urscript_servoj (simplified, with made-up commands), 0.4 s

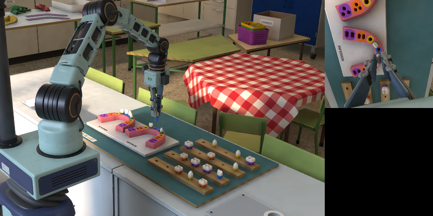R joints -31 49 -20 78 17 57 -93, 591 192 131, 0 0 -100, 98 19 0, 13. Torso joints 331. Base. Camera -650 -1184 882, 63 68 -37, 74 -67 2
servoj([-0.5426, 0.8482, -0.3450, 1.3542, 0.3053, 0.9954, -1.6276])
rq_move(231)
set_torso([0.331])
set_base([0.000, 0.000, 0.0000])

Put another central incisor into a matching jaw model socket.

servoj([-0.5349, 0.8752, -0.3312, 1.3613, 0.3080, 0.9596, -1.6383])
rq_move(239)
set_base([0.000, 0.000, 0.0001])
